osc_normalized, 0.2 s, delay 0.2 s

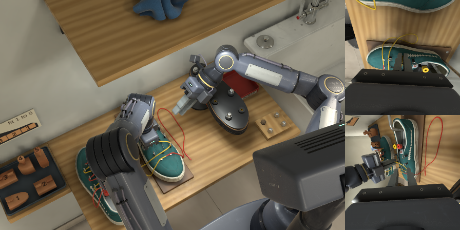R 514 -89 972, 0 71 -71, 0 -71 -71, 22. L 499 49 901, 0 0 -100, 100 0 0, 4. Base. Camera -103 317 2135, 45 -28 -85, -52 -86 1

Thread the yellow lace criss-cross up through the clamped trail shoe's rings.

[0.000, 0.000, 0.000, 0.000, 0.000, 0.000, 0.60, 0.012, 0.058, 0.020, -0.049, -0.027, -0.106, 1.00, 0.000, 0.000, 0.000]
